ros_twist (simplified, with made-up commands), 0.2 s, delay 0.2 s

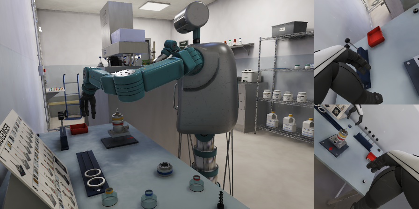R 332 -228 348, 0 0 -100, 70 71 0, 96, tips 15 -12 123, 21 106 124, 4 106 125. L 522 287 177, -1 -4 -100, -90 43 -1, 57, tips 15 -11 124, 23 -83 126, 7 -83 125. Base. Camera -109 1109 393, 32 -93 -18, -95 -32 -3

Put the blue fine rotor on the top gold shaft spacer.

right_twist: {linear: {x: 0.000, y: 0.000, z: 0.000}, angular: {x: 0.00, y: 0.00, z: 0.00}}
right_gripper: {position: 0.096}
right_thumb: {thumb_x: 0.000, thumb_y: 0.000, thumb_z: 0.000}
right_index: {index_x: 0.000, index_y: 0.000, index_z: 0.000}
right_middle: {middle_x: 0.000, middle_y: 0.000, middle_z: 0.000}
left_twist: {linear: {x: 0.124, y: 0.211, z: -0.138}, angular: {x: 0.05, y: 0.03, z: 0.54}}
left_gripper: {position: 0.057}
left_thumb: {thumb_x: 0.000, thumb_y: 0.000, thumb_z: 0.000}
left_index: {index_x: 0.000, index_y: 0.000, index_z: 0.000}
left_middle: {middle_x: 0.000, middle_y: 0.000, middle_z: 0.000}
cmd_vel: {linear: {x: 0.000, y: 0.000}, angular: {z: 0.00}}
